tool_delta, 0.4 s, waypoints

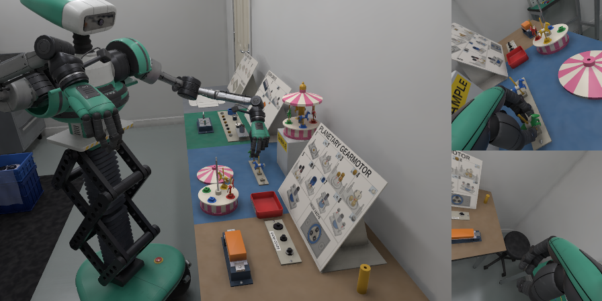R -271 302 695, -1 100 0, 79 1 -61, 13, tips 15 33 124, 24 61 126, 6 61 125, -10 40 66, -21 39 60. L 92 659 1355, -14 99 -7, -14 5 99, 14, tips 15 -33 125, 24 -62 125, 6 -62 125, -10 -40 66, -22 -39 59. Base. Camera 1512, -2 43 90, 100 4 0

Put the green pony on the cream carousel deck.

R500499500500500501499t500500500m500500500r500499499l500501499 L500500500500500500486t500492498i500504500m500504500r500500500l500500500 B500500500
